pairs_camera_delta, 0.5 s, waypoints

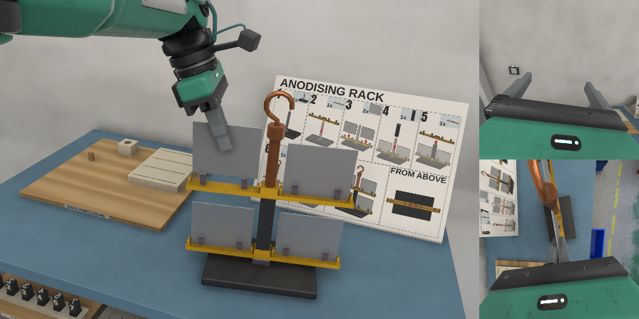R -23 -28 661, 32 86 39, -12 45 -89, 1. L -1177 -636 596, 41 -33 85, 91 26 -34, 110. Base. Camera 529, 7 -89 -46

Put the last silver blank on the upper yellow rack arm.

R: position x=-2 y=+21 z=+12 rotation rx=-0.1 ry=-0.2 rz=+0.3 grip=-1 | L: position x=+0 y=+0 z=+1 rotation rx=-0.1 ry=+0.0 rz=+0.0 | base forward=+0 left=+0 turn_left=+0.0
